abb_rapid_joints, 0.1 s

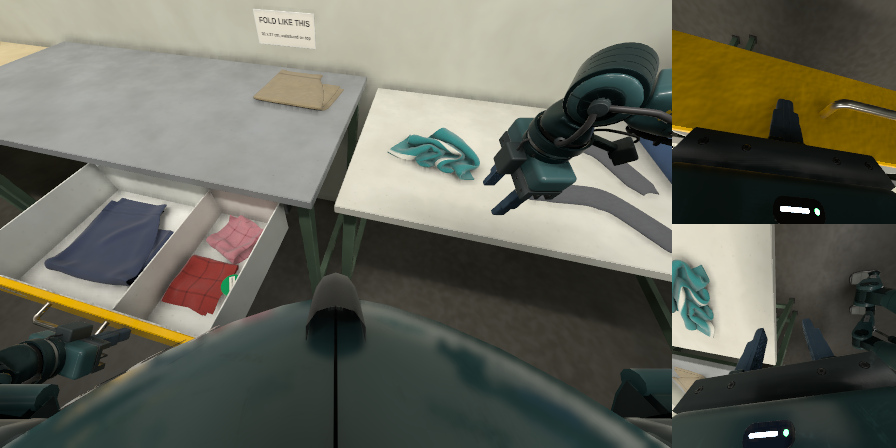R joints 100 68 -98 121 -96 82 -36, 425 -282 1003, 22 0 -98, -98 1 -22, 50. L joints 91 110 -145 115 -132 12 15, 254 445 764, 51 -14 -85, 25 97 -1, 0. Torso joints 409. Base. Head 0 52. Camera 103 0 1330, 62 0 -79, 0 -100 0
T_ROB_R: MoveAbsJ [100.2,67.8,-97.5,120.8,-95.8,82.3,-36.1], vmax, fine, tool0;
T_ROB_R: g_MoveTo 50.4;
T_ROB_L: MoveAbsJ [91.1,109.8,-145.2,115.4,-131.8,11.6,15.2], vmax, fine, tool0;
T_ROB_L: g_MoveTo 0.0;
Set_torso [409.2];
Set_base [0.0,0.0,0.0];
Set_head [-0.1,52.1];

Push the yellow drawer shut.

T_ROB_R: MoveAbsJ [100.3,67.7,-97.4,120.7,-95.5,82.5,-36.2], vmax, fine, tool0;
T_ROB_L: MoveAbsJ [91.8,105.2,-145.0,114.9,-136.9,12.3,24.5], vmax, fine, tool0;
Set_torso [407.5];
